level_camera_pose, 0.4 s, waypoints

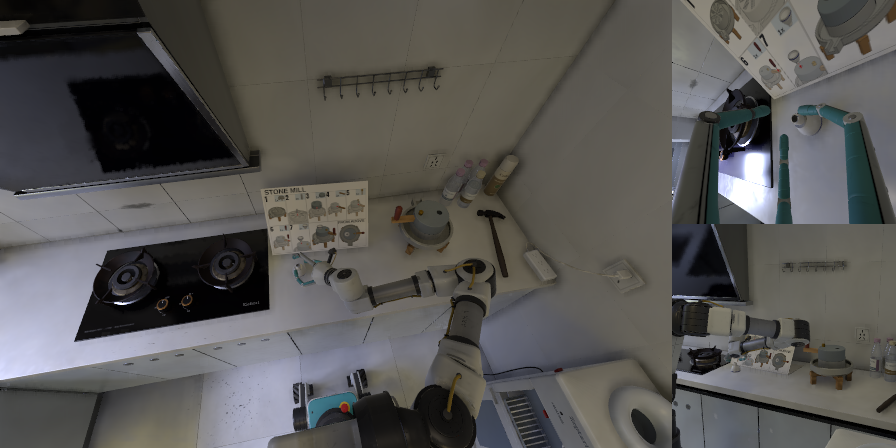R -147 938 459, -62 59 52, 45 81 -37, 50, tips 0 -31 199, 27 15 200, -28 16 199. Base. Camera 1028, 0 82 57, 100 0 0
R463735365438559552545581463050t500500500i500500500m500500500 B500500500

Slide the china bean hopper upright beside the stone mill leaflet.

R461742367438559552545581462033t500509499i490494498m510495499
